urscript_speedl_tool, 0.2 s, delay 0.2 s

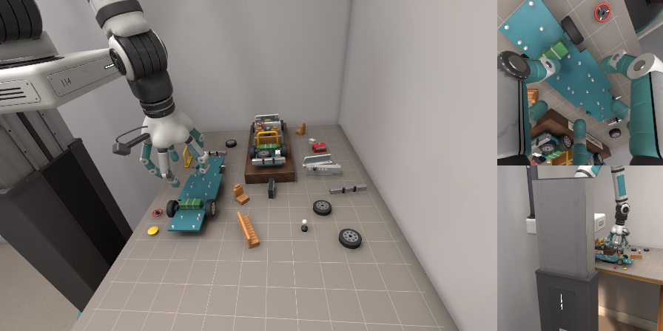R -192 285 456, -3 99 15, 8 -15 99, 82, tips 0 -49 147, 46 -15 147, 28 39 147, -30 40 147, -50 -16 147. Base. Camera 406, -6 55 84, 99 11 0

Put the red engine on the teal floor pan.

speedl(in_tool([-0.243, 0.093, -0.014, 0.02, 0.02, -1.04]), a=5)
rq_move(162)
set_thumb([0.000, 0.005, 0.000])
set_index([-0.002, 0.000, 0.000])
set_middle([0.001, -0.001, 0.000])
set_ring([-0.001, 0.001, 0.001])
set_little([0.030, 0.008, 0.000])
set_base([0.000, 0.000, 0.00])
